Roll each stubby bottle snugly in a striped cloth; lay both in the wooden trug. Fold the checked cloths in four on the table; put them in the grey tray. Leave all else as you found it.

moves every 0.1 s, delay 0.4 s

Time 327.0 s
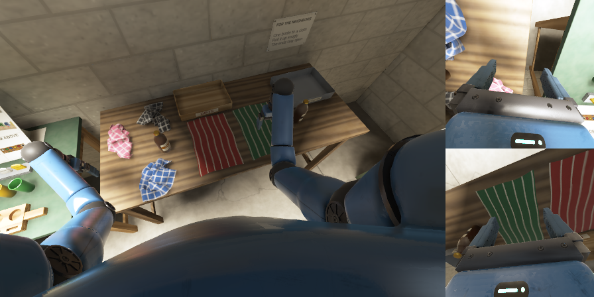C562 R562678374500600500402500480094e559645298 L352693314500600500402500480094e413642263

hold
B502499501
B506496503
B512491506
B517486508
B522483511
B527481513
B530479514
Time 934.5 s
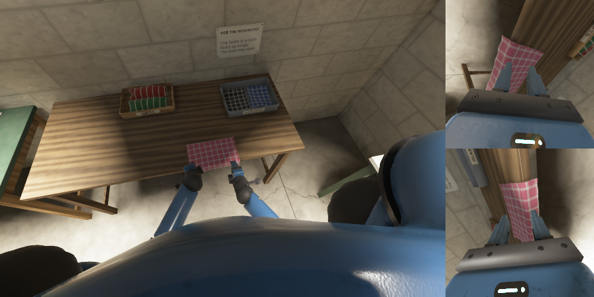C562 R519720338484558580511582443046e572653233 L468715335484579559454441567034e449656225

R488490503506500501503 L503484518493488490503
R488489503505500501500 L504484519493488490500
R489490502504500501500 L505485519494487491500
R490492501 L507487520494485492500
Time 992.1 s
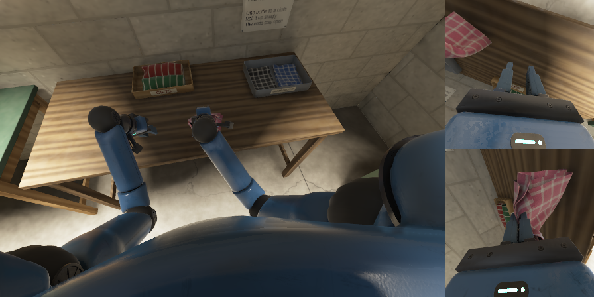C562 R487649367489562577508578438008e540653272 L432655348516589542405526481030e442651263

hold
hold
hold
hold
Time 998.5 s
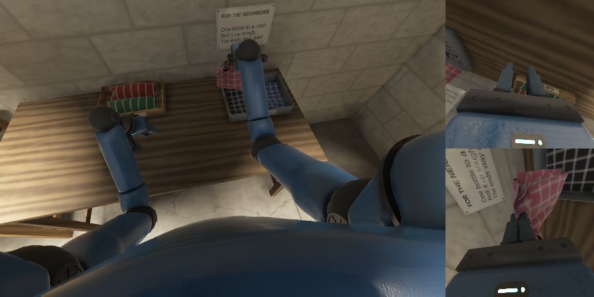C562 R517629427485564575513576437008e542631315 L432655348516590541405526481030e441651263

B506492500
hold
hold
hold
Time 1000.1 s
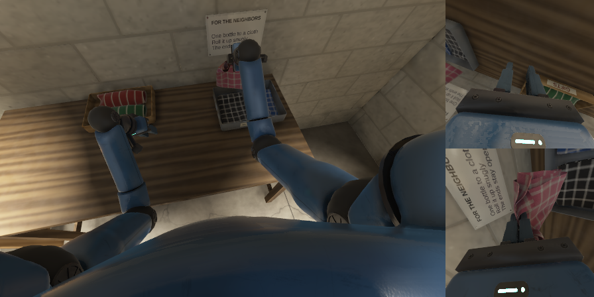C562 R518629427485564575513577437008e543631315 L432655348516589542405526481030e442651263

hold
hold
hold
hold
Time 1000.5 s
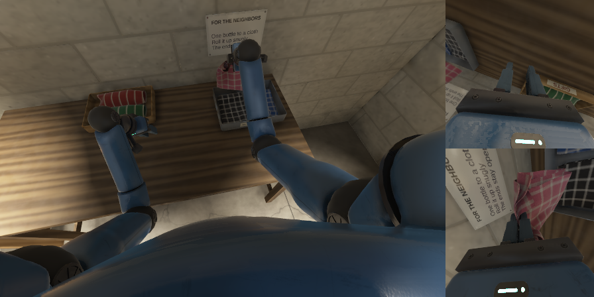C562 R518629427485564575513577437008e542631315 L432655348516590542405526481030e442651263

hold
hold
hold
hold
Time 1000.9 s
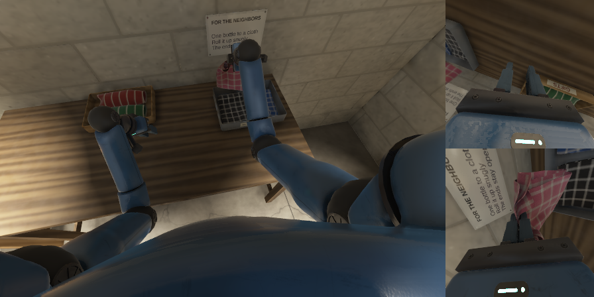C562 R518629427485564575513577437008e542631315 L432655348516589542405526481030e442651263

hold
hold
hold
hold
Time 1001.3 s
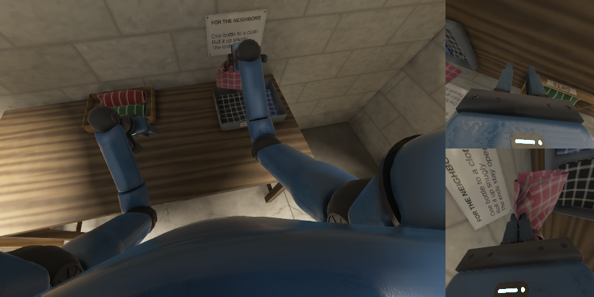C562 R518629427485564575513577437008e542631315 L432655348516589542405526481030e442651263

hold
hold
hold
hold
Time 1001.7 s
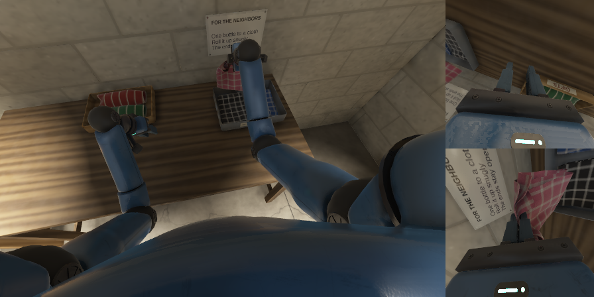C562 R518629427485564575513577437008e542631315 L432655348516589542405526481030e442651263

hold
hold
hold
hold
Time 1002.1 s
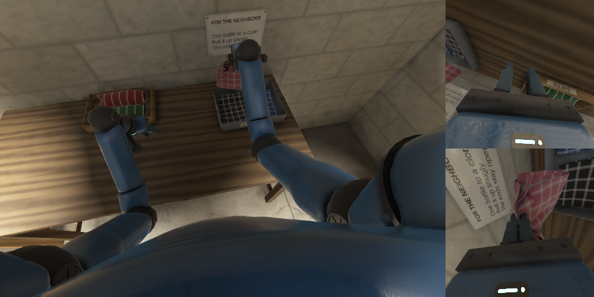C562 R518629427485564575513577437008e542631315 L432655348516589542405526481030e442651263

hold
hold
hold
hold
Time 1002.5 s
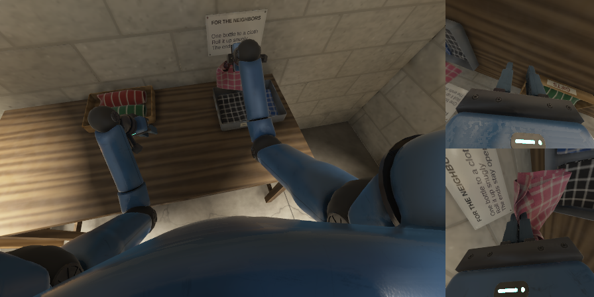C562 R518629427485564575513577437008e542631315 L432655348516589542405526481030e442651263

hold
hold
hold
hold
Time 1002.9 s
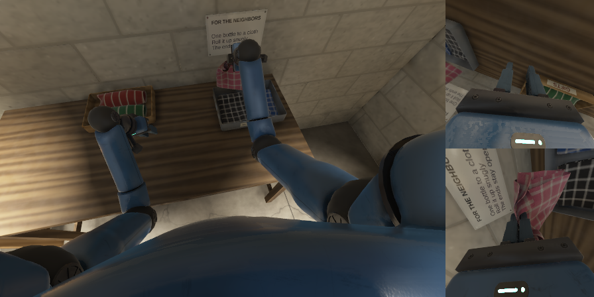C562 R518629427485564575513577437008e542631315 L432655348516589542405526481030e442651263

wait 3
R500501502500499500500
R500503504500498500500
R500507508500497500500
R499511512500495500500
R499514513500494500500
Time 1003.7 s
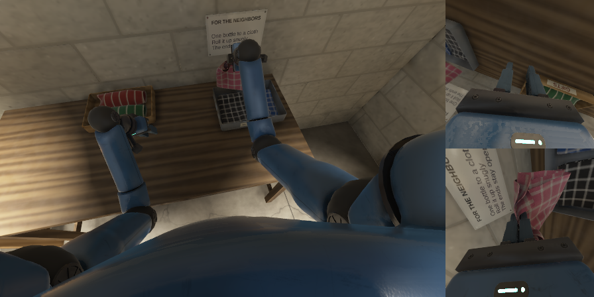C562 R517629427485564575513577437008e542631315 L432655348516589542405526481030e442651263

R500516513500495500500
R499518510500496500500
R499519506
R499520503501499500500
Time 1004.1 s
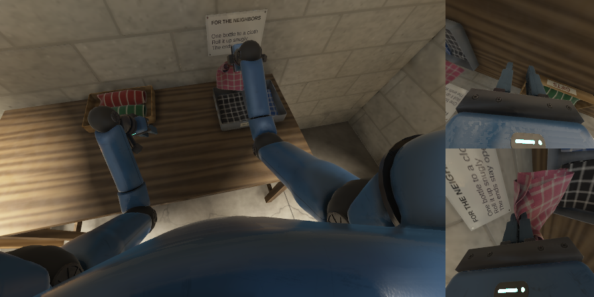C562 R517633431480565574517576438008e543630317 L432655348516589542405526481030e442651263

R500521501500499500500
R501521499
R501520496499501499500
R501520492
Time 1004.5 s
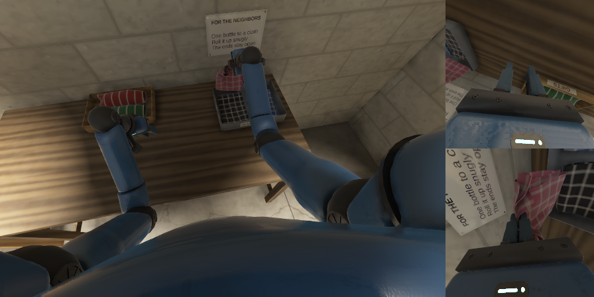C562 R517642435477565573519576439008e545629318 L432655348516589542405526481030e442651263

R502518490499502500500
R502518488498502500500
R502517487497502499500
R503518485497502499500
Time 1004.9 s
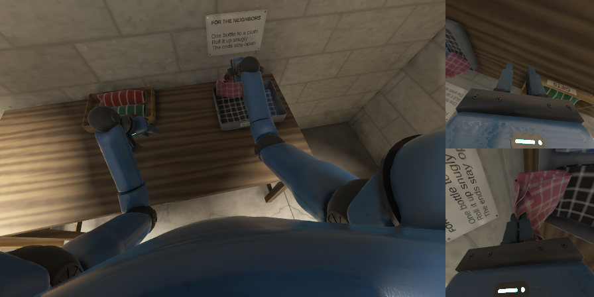C562 R517651434477565572520576438008e545631316 L432655348516590542405526481030e442651263

R503516485497502499500
R503516484
R503515484498501499500
R504515483497502499500
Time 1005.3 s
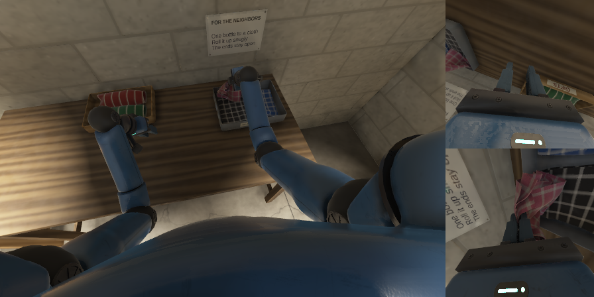C562 R518659429480568571519573435008e545635311 L432655348516589542405526481030e442651263

R504513483497502499500
R504513482
R503513482498501500500
R503514482497502500500
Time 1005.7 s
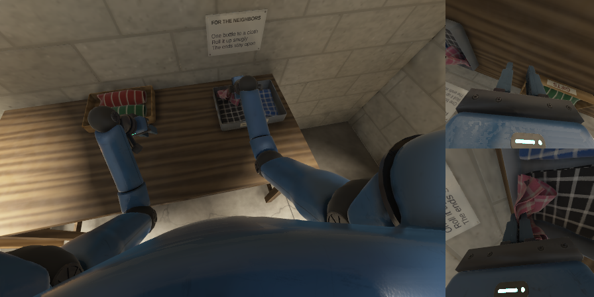C562 R519667422482571568518571432008e546640306 L432655348516589542405526481030e442651263

R504512483
R504511484498501499500
R503511484497501499500
R502510485
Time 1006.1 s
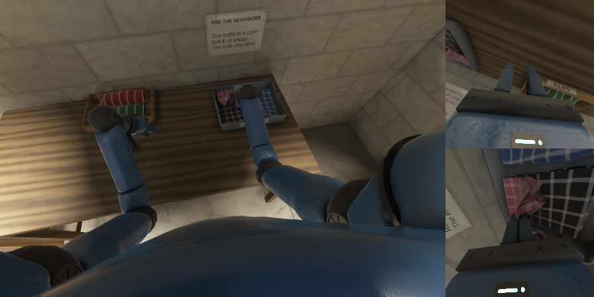C562 R521673414484573566517568429008e547644299 L432655348516589542405526481030e442651263

R503510485498501500500
R503510486498501499500
R502510487498500499500
R502510490498500500500
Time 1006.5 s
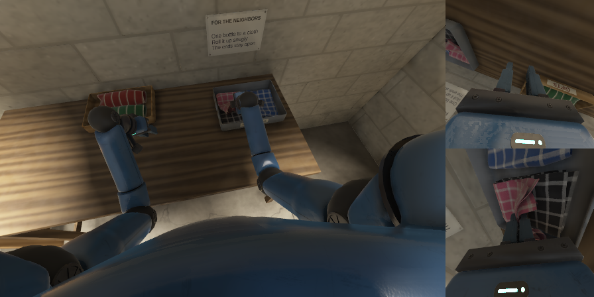C562 R523678407486576564516565426008e548647293 L432655348516589542405526481030e442651263

R501510494
R501511498499500500500
R500511500
R500509501499500500500
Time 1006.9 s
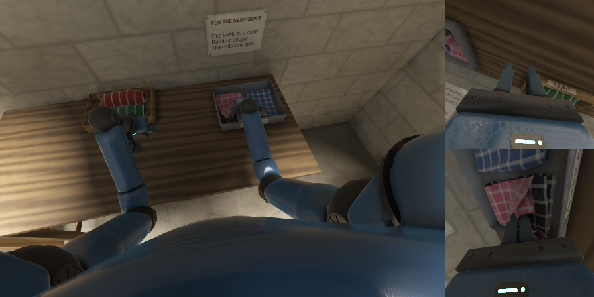C562 R524682401487578562516563424008e549649288 L432655348516589542405526481030e442651263

R500508501
R500505501
R500503500
R500501500
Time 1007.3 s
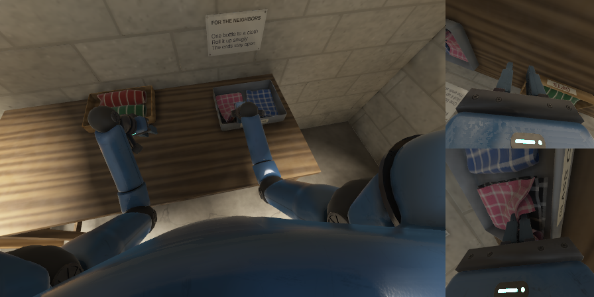C562 R524687400487578561516562423008e549650287 L432655348516589542405526481030e442651263

hold
R500500500
hold
hold
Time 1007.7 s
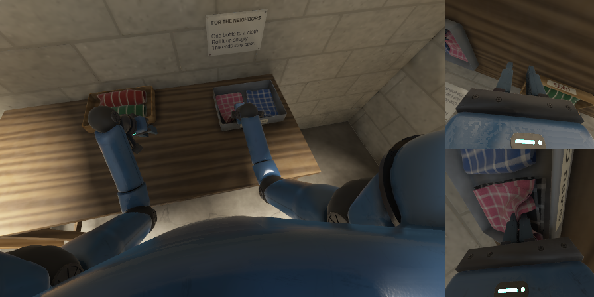C562 R524689400487579560516562423008e549650287 L432655348516589542405526481030e442651263

R500499501
R500499501500500499504
R499498501
R499498502500500500512
R499497503
R500497503500500500518
R500497503
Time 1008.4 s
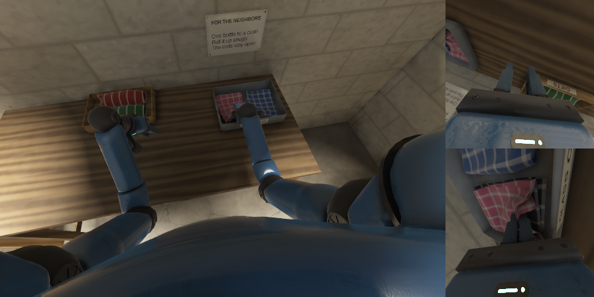C562 R524689401488579560516562423008e549650288 L432655348516589542405526481030e442651263

R500498502500500500504
R500496500
R500494497
R501492494
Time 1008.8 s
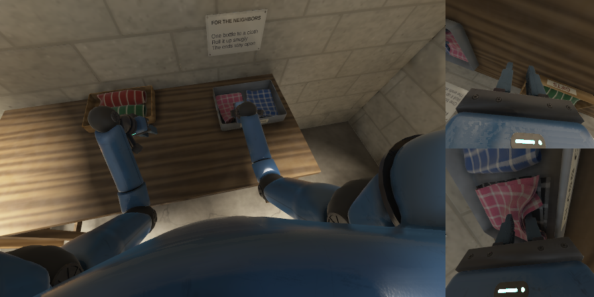C562 R524688402488579561516562423028e549649289 L432655348516589542405526481030e442651263

R501491493
R502490493
R502489492
R502488492
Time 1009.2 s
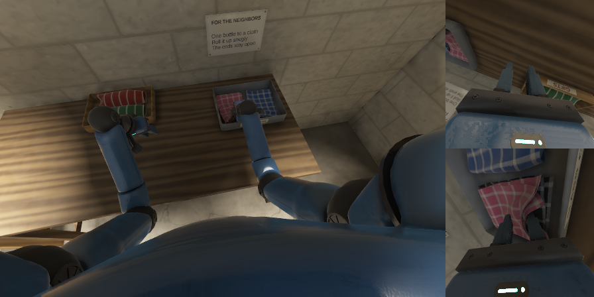C562 R524687402488579560516562423032e549649289 L432655348516589542405526481030e442651263

R501486491
R501484490
R502482490
R502481490
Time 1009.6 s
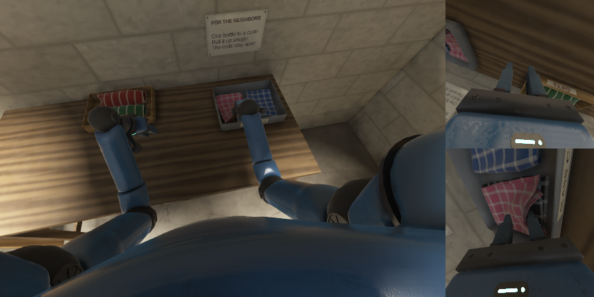C562 R524682399488579561516562423032e549650286 L432655348516589542405526481030e442651263

R502481489
R503478488
R503475487
R503474487
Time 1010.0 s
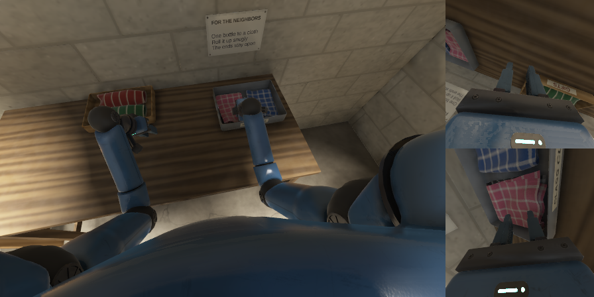C562 R525675395488579561516562423032e550651284 L432655348516589542405526481030e442651263

R502475487
R502480490
R501486493
R501493497
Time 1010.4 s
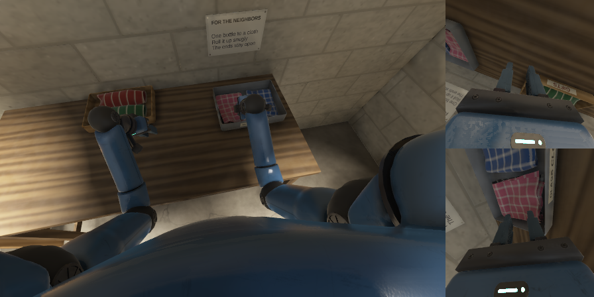C562 R526665389488579561516562423032e550652282 L432655348516589542405526481030e442651263

hold
hold
hold
hold
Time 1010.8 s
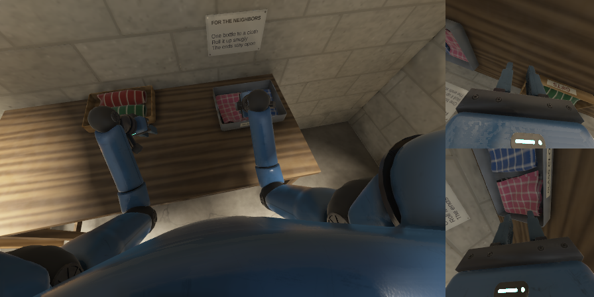C562 R527656385488579561516562423032e550652282 L432655348516589542405526481030e442651263

hold
R500499500
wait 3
R501500497500500500503 L500500498500500500503
R503501493500500500509 L500501495500500501510
R505501485 L501503490501500502500
R507502479500500500519 L501504486501500502515
R508503474 L501505483501499503500
